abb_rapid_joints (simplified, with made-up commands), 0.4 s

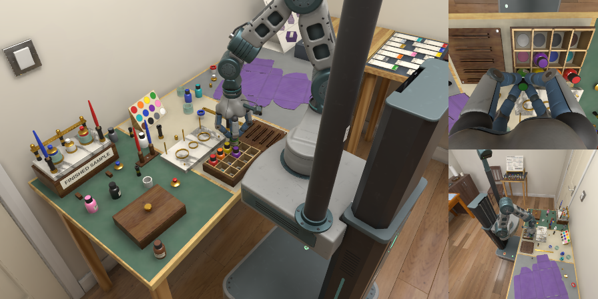R joints 73 -102 15 131 0 34 -20, 360 -16 844, -1 -1 -100, 65 76 -1, 15, tips 0 -17 156, 17 0 157, 0 17 157, -17 0 157. Torso joints 570. Base. Camera -266 662 1595, 53 -53 -67, -73 -68 -3
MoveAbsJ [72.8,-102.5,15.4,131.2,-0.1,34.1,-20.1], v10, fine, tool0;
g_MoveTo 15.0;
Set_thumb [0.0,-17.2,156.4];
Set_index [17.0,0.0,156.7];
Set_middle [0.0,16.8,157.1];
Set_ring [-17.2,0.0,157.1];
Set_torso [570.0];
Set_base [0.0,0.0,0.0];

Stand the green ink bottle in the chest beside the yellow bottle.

MoveAbsJ [72.4,-102.1,19.2,132.0,0.0,29.5,-20.1], v60, fine, tool0;
g_MoveTo 0.1;
Set_thumb [-1.0,-6.1,150.6];
Set_index [-1.6,0.0,146.6];
Set_middle [-3.0,-3.9,145.9];
Set_ring [4.4,0.0,144.5];
